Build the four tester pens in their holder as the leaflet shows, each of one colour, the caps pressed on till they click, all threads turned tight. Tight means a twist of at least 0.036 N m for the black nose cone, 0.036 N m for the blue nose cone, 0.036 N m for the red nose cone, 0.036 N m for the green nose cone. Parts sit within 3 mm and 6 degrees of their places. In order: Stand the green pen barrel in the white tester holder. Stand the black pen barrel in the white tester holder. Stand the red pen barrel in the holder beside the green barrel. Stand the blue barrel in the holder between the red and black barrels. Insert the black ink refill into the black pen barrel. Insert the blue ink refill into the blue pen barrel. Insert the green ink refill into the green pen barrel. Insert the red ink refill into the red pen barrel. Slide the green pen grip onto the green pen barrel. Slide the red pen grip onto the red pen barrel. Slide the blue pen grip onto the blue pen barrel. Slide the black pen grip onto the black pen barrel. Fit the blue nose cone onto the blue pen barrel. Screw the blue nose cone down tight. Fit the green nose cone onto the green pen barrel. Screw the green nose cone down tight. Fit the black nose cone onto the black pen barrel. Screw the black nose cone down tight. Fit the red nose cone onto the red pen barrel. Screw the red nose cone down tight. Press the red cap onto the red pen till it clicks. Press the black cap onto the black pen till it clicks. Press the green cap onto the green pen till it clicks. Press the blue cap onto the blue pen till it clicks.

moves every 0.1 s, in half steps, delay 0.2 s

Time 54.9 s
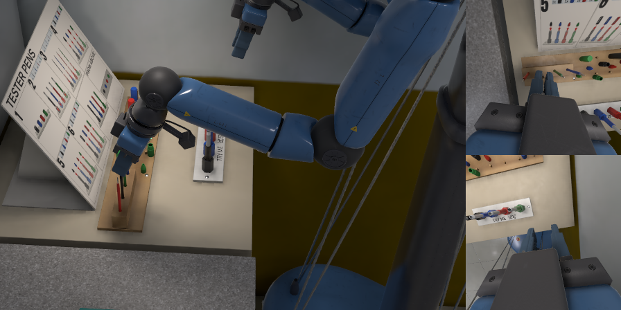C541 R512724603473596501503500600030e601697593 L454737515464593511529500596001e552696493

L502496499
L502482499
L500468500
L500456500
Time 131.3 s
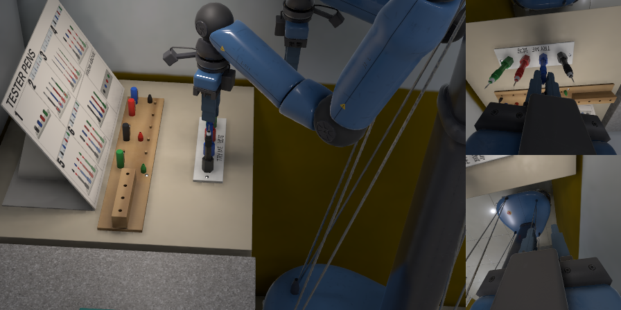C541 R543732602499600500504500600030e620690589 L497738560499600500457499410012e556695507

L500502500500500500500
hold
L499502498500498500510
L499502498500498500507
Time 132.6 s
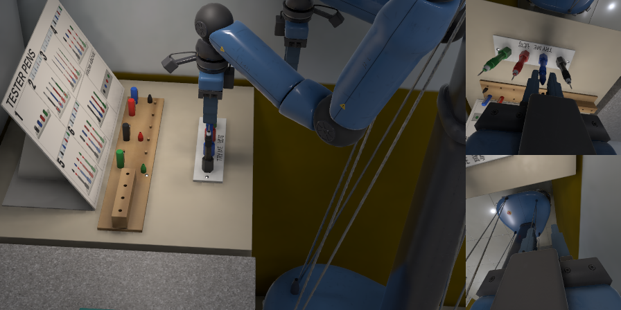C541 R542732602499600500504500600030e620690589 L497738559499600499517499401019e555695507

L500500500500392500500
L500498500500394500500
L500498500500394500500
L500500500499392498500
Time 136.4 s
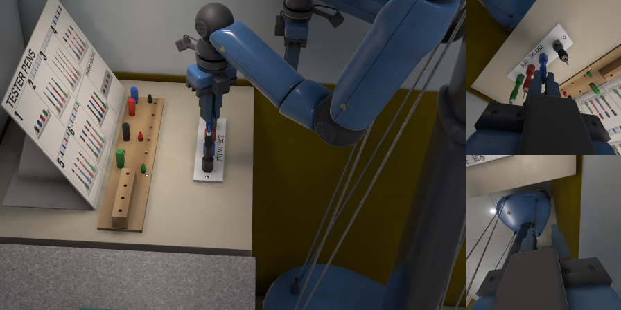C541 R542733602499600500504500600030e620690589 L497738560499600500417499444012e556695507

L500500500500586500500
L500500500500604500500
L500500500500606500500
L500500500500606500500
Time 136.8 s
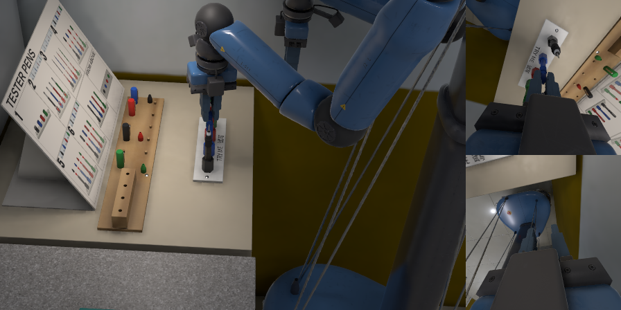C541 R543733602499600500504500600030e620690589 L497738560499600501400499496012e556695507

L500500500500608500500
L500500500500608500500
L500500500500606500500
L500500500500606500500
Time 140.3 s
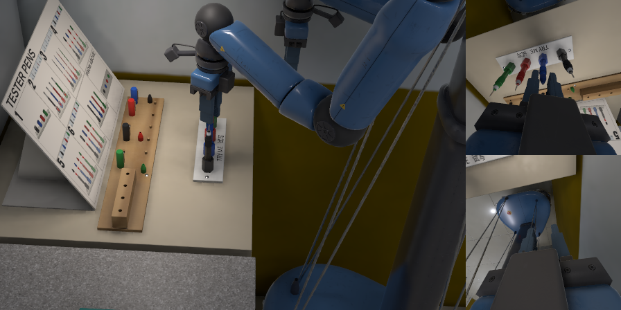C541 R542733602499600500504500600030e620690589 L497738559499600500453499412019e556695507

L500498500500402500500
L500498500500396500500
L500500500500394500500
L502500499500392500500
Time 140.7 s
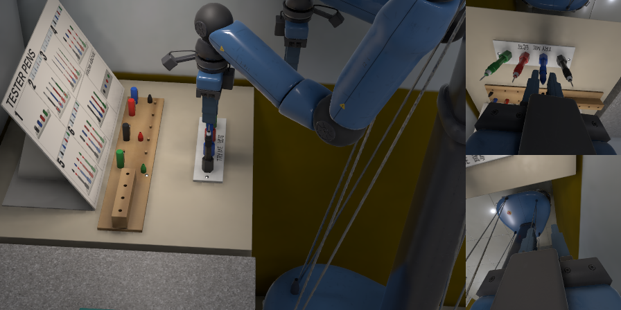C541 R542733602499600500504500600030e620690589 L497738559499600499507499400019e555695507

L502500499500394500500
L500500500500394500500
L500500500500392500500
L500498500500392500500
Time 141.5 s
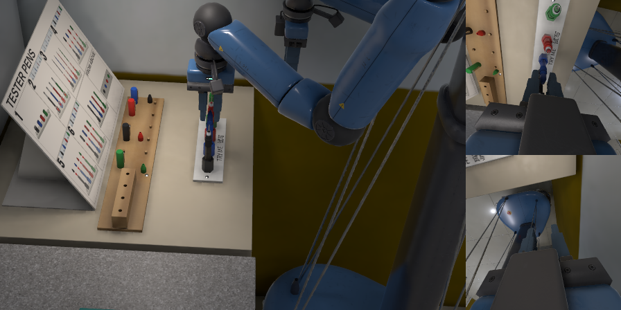C541 R542733603499600500504500600030e620690589 L497738559501600500599499515019e555695507

L501498502500394500500
L501500502500392500500
L500500500502392499500
L500500500502394499500
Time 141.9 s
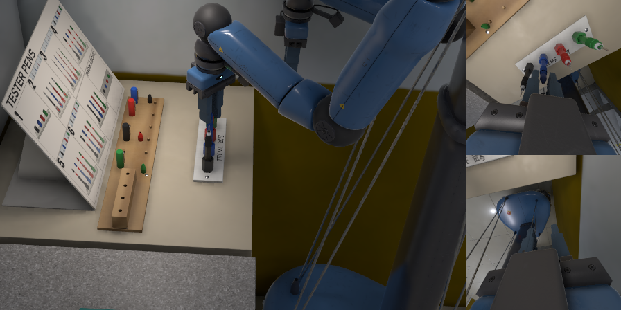C541 R542733602499600500504500600030e620690589 L497738560500600501556499583019e555695507

L500500500500394500500
L500500500500394500500
L500500500500394500500
L500498500500392500500
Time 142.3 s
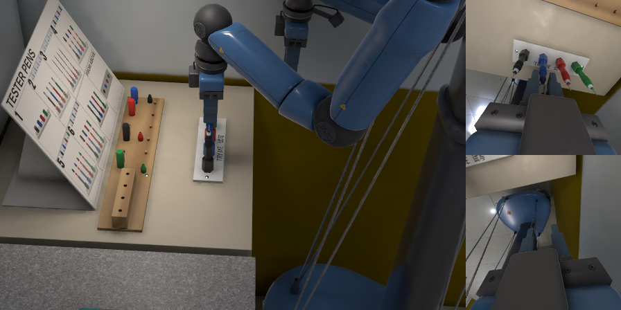C541 R542733602499600500504500600030e620690589 L497738560500600501477499597019e556695507

L500498500502394499500
L500500500502394499500
L500500500500394500500
L500500500500394500500
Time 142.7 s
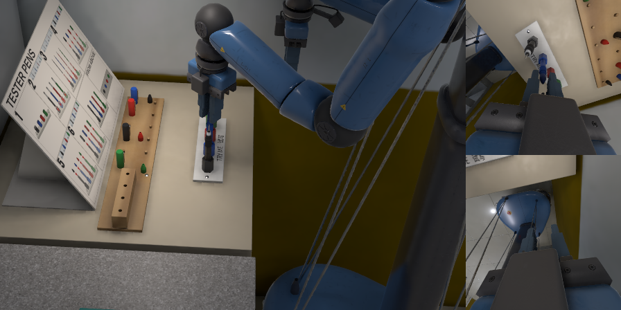C541 R542733603499600500504500600030e620690589 L497738560499600501413498549019e556695506

L500500500500392500500
L499500498500392500500
L499498498500418500500
L500498500500462500500
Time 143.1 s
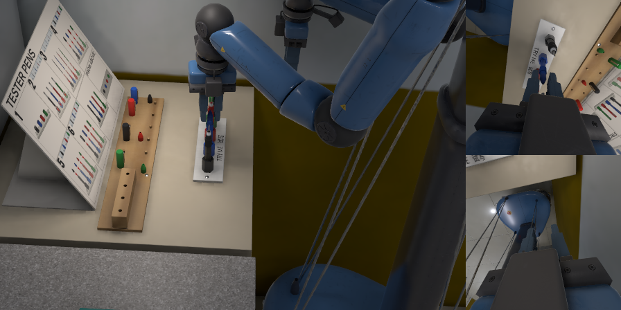C541 R542733602499600500504500600030e620690589 L497738560499600500405499469019e556695507

L500500500
hold
hold
L500500500500500500496
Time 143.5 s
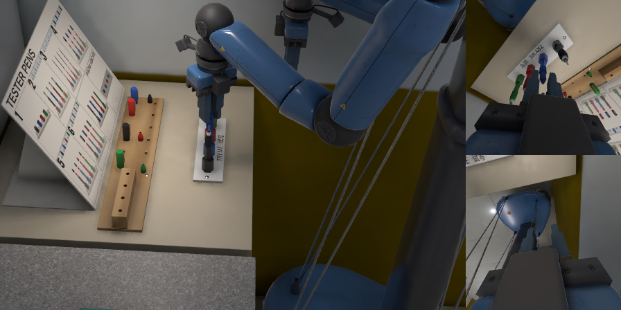C541 R542733602499600500504500600030e620690589 L497738559499600500417499444019e556695507

hold
hold
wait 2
L500498500500500500496
hold
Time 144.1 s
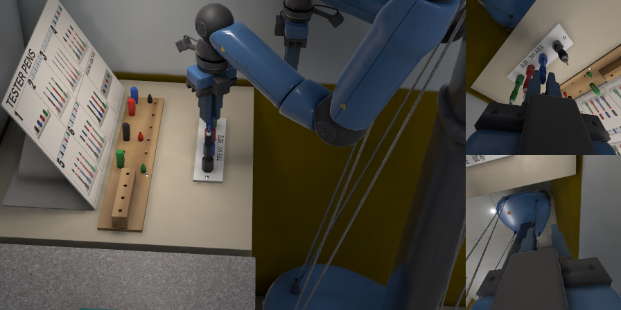C541 R542733602499600500504500600030e620690589 L497738559499600500417499444015e556695507

L500498500500500500497
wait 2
L500500500500526500500
L500500500500568500500
L500500500500596500500
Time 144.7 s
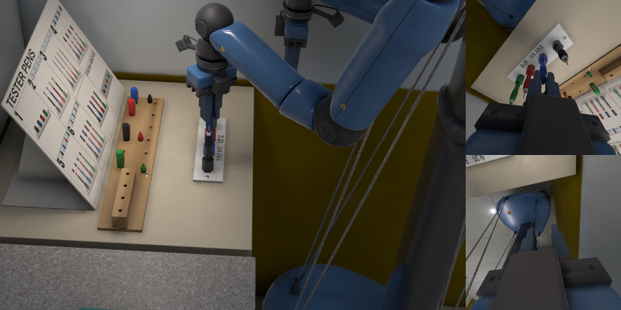C541 R542733602499600500504500600030e620690589 L497738560499600500415499447012e556695507

L500500500500606500500
L502500499500608500500
L502500499500608500500
L500500500500606500500
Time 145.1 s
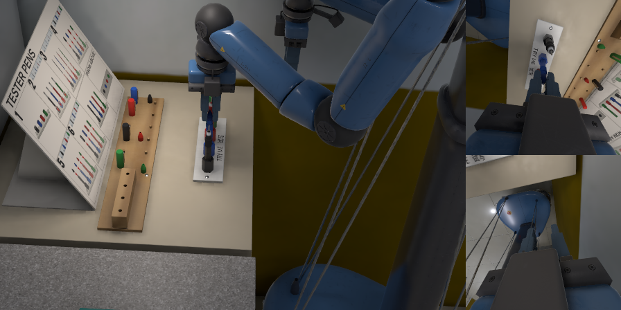C541 R543733603499600500504500600030e620690589 L497738560499600501401499517012e556695506

L500500500500606500500
L500500500500608500500
L500500500500606500500
L500500500498606501500
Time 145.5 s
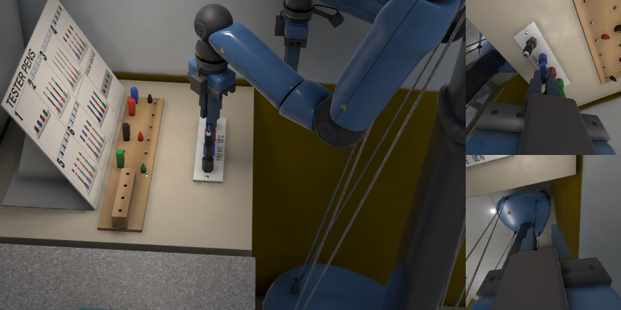C541 R542733602499600500504500600030e620690589 L497738560500600502437499578012e556695506

L500500500498608501500
L500500500500606500500
L500500500500606500500
L500500500500608500500
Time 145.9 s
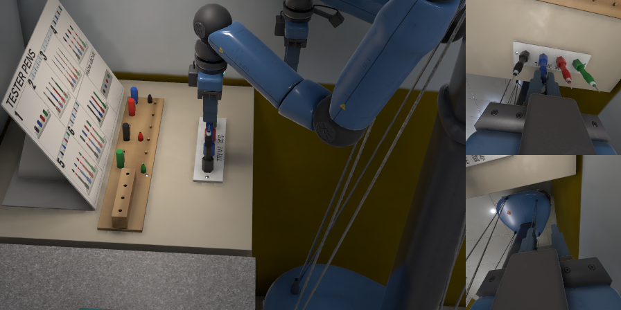C541 R542733603499600500504500600030e620690589 L497738560501600501525499597012e555695507

L500500500500606500500
L500500500501606502500
L500500500501608502500
L500500500498608501500
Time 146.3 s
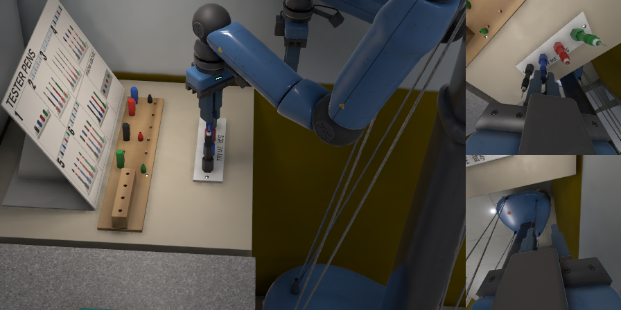C541 R542733602499600500504500600030e620690589 L497738560501600500588499547012e555695507

L500500500498606501500
L500500500500606500500
L499500498500606500500
L499500498500606500500
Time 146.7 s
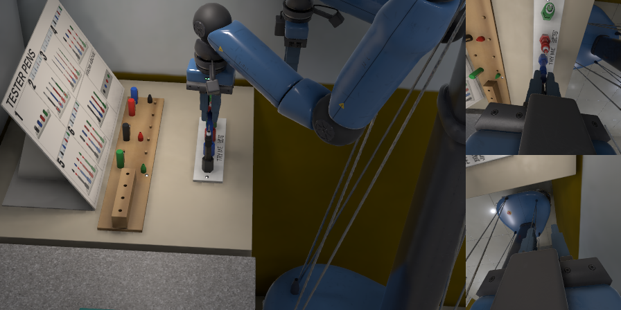C541 R542733602499600500504500600030e620690589 L497738560501600499594499466012e555695507

L500500500501608502500
L500500500501608502500
L500500500500606500500
L500500500498606501500
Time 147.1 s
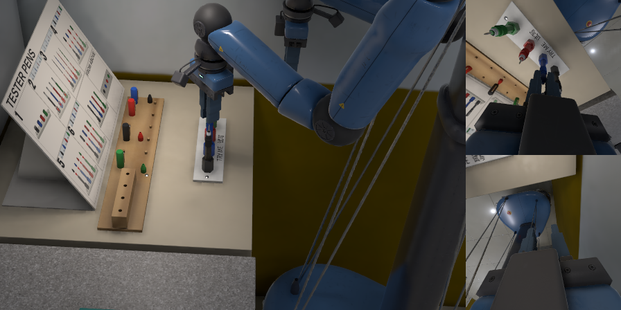C541 R542733603499600500504500600030e620690589 L497738559500600499539500408012e555695507

L500500500500606500500
L500500500500582500500
L500500500500538500500
L500498500500510500500
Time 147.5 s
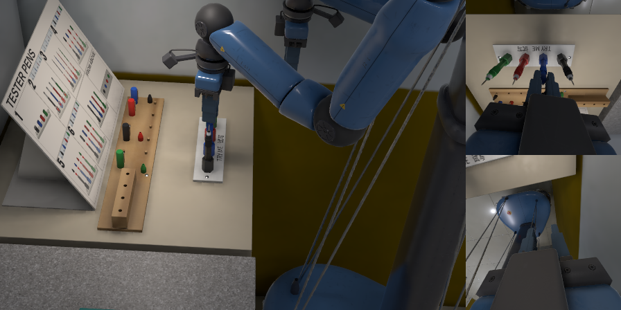C541 R542733603499600500504500600030e620690589 L497738560499600500461499408012e556695507

hold
hold
hold
L500500500500498500507
hold
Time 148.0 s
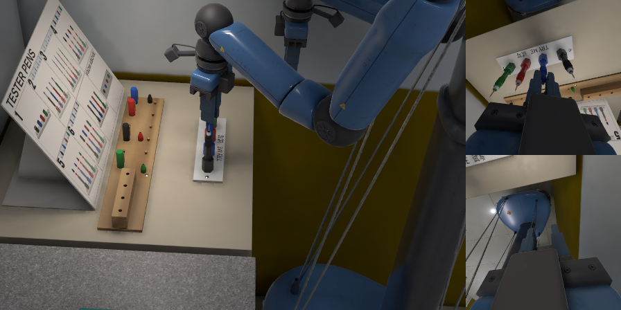C541 R542733602499600500504500600030e620690589 L497738560499600500452499412012e556695507

hold
hold
hold
hold
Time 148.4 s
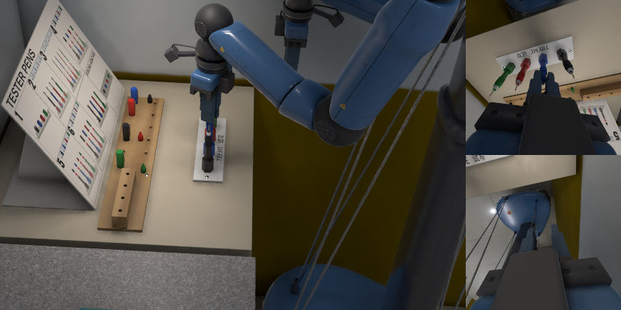C541 R542733602499600500504500600030e620690589 L497738560499600500453499412019e556695507

L500500500500476500500
L502500499500430500500
L502498499500400500500
L500498500500392500500
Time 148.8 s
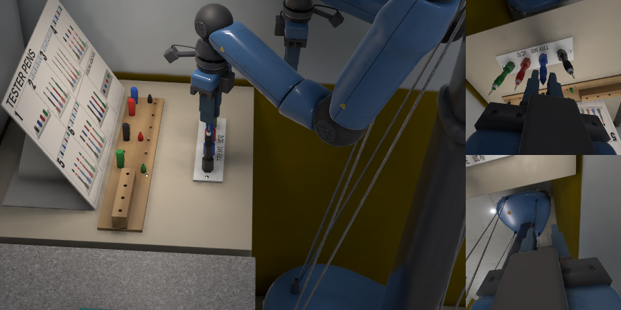C541 R542733602499600500504500600030e620690589 L497738560499600499467499405019e556695507

L500500500500390500500
L500500500500390500500
L500500500500390500500
L500500500500390500500
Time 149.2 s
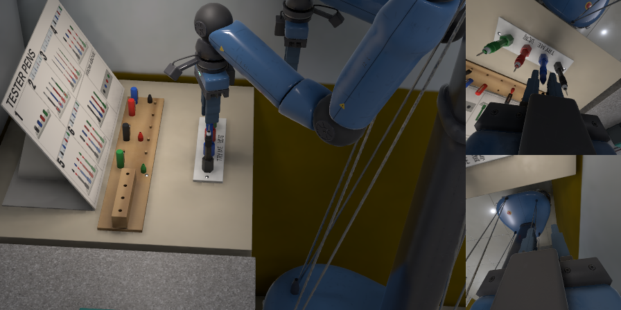C541 R542733602499600500504500600030e620690589 L497738559500600499548499412019e555695507

L502500499500390500500
L502500499500390500500
L500500500502390499500
L500498500502390499500
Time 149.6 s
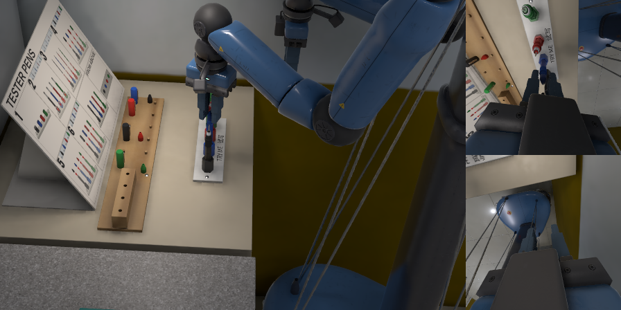C541 R542733602499600500504500600030e620690589 L497738559500600499598500479019e555695507

L500498500500390500500
L500500500500390500500
L501500502500390500500
L500500500502390499500
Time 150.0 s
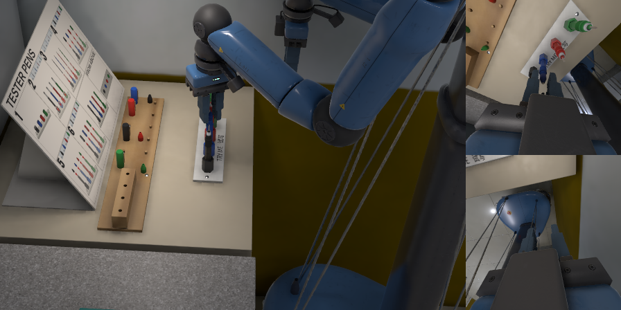C541 R542733602499600500504500600030e620690589 L497738559500600500580499560019e555695507

L500500500502390499500
L500498500500390500500
L500498500500390500500
L500500500502390499500
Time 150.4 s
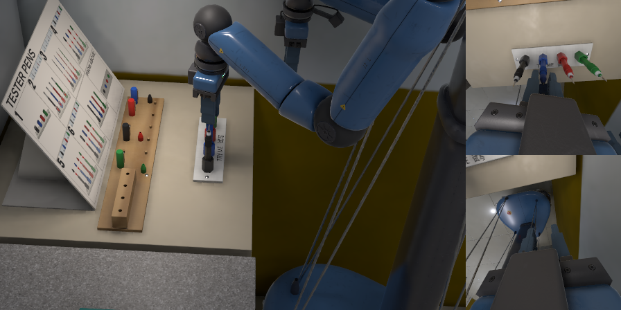C541 R542733602499600500504500600030e620690589 L497738560500600501508499600019e556695507

L500500500502414499500
L500500500500460500500
hold
hold
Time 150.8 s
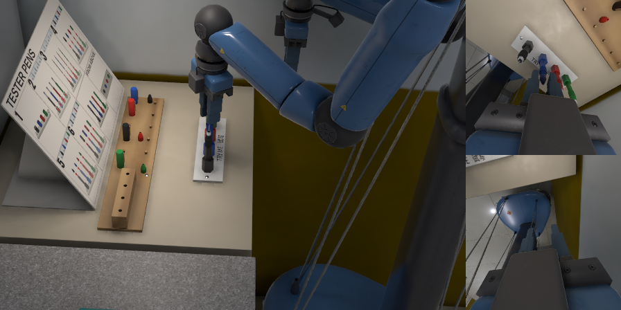C541 R542733602499600500504500600030e620690589 L497738560499600502442498581019e556695506

hold
L500500500500500500496
hold
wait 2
L500498500500500500496
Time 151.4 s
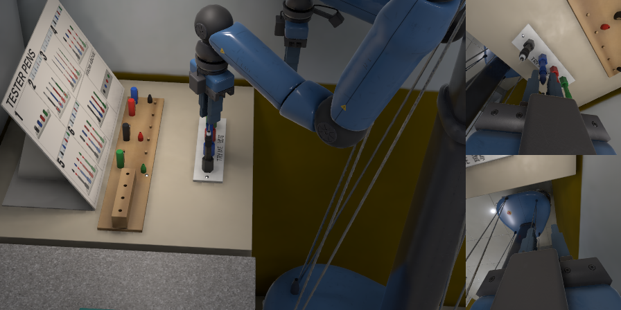C541 R542733602499600500504500600030e620690589 L497738560499600501441498581015e556695506

hold
L500498500500500500497
hold
L500500500500526500500
L502500499500572500500
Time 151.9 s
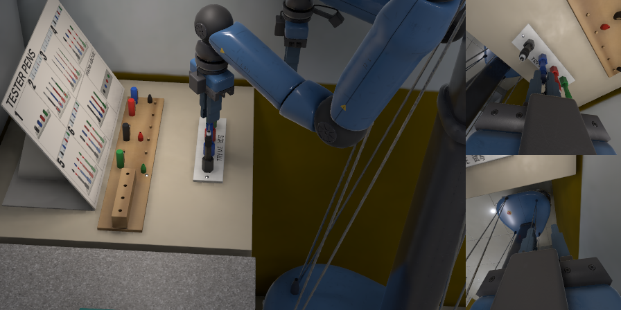C541 R542733602499600500504500600030e620690589 L497738560499600501441498581012e556695506

L502500499500602500500
L500500500498610501500
L500500500498612501500
L500500500500612500500
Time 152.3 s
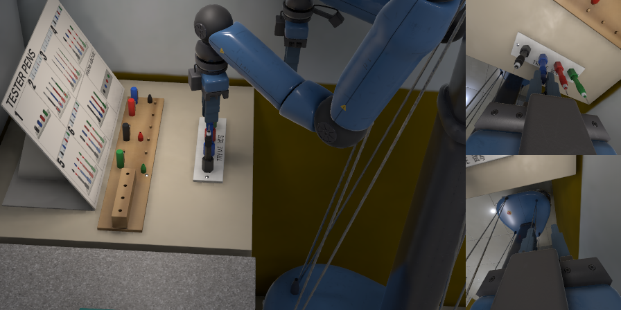C541 R542733602499600500504500600030e620690589 L497738560500600502495498600012e556695507

L500500500500612500500
L502500499498612501500
L502500499498612501500
L500500500500610500500
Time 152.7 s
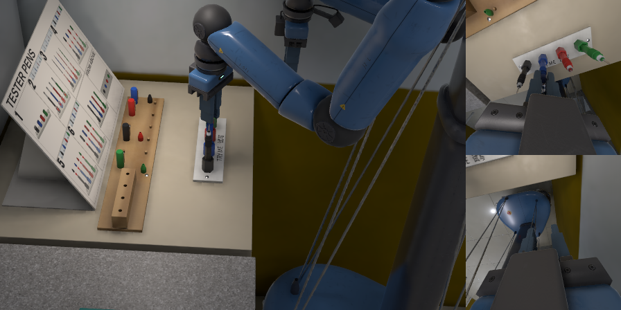C541 R542733602499600500504500600030e620690589 L497738560501600501573499569012e555695507

L500500500500612500500
L500500500500612500500
L500500500498612501500
L500500500498612501500
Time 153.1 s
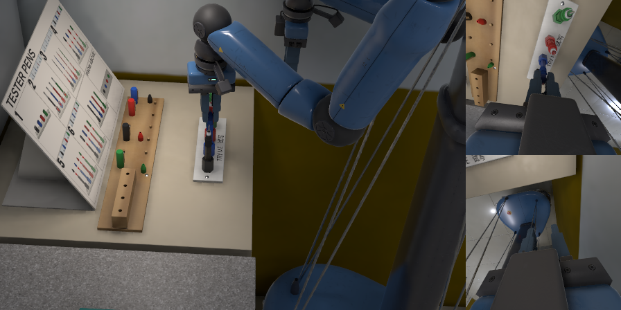C541 R542733603499600500504500600030e620690589 L497738559501600500600499500012e555695507

L500500500500612500500
L499500498500612500500
L499500498500586500506
L500500500500540500500
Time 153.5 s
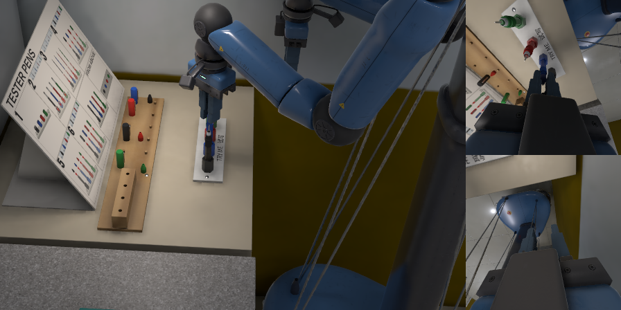C541 R542733602499600500504500600030e620690589 L497738560500600499565499424012e555695507

hold
L502500499500502500500
hold
hold
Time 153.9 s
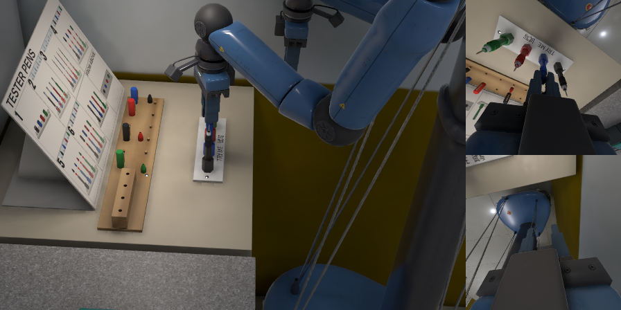C541 R542733602499600500504500600030e620690589 L497738559499600499531499405012e555695507

hold
L500500500500476500500
L500500500500456500500
L500500500500470500500
hold
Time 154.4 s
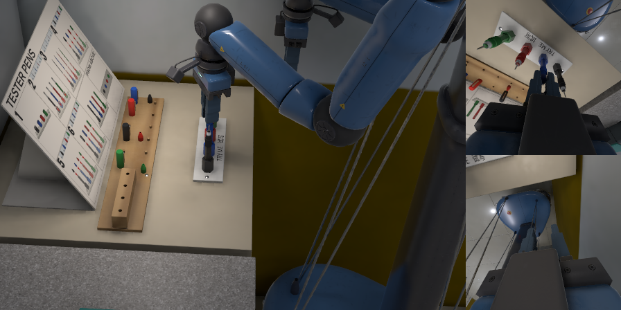C541 R542733602499600500504500600030e620690589 L497738559500600499547499412012e555695507

L500498500500498500500
hold
hold
L500500500500500500510
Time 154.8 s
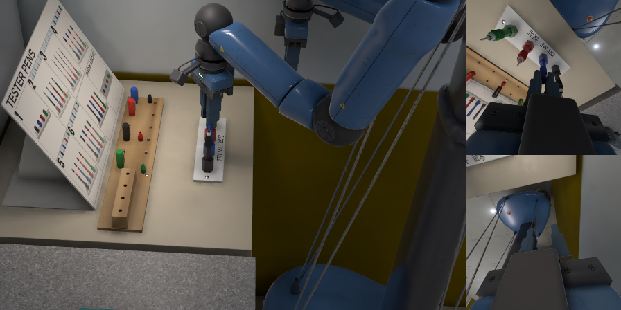C541 R542733602499600500504500600030e620690589 L497738559500600499551499414012e555695507

hold
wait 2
L500496500
R504508500 L500476500
R507520501499500498500 L496458497
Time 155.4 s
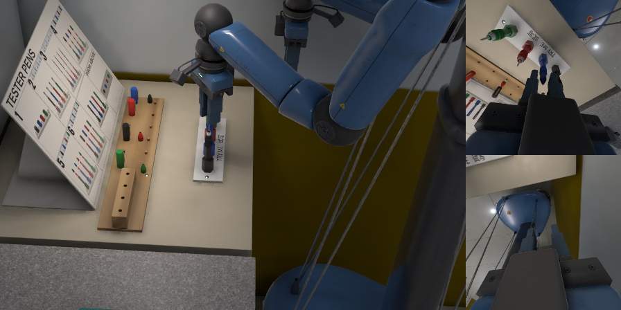C541 R542733602499600500504500600030e620690589 L497738559500600499551499414022e555695507

R509538500 L481462489
R509548500 L460478477
R507538501 L435492468
R504524500 L415500459500498500500
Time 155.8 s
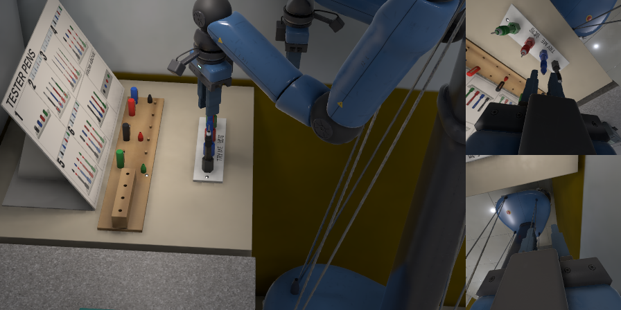C541 R544739603500600500504500600030e623689588 L494731558499600499551500414022e552694508

L408506454500480500500
R500502500 L410512453500462500500
L420524459501450502500
L435540468501442502500
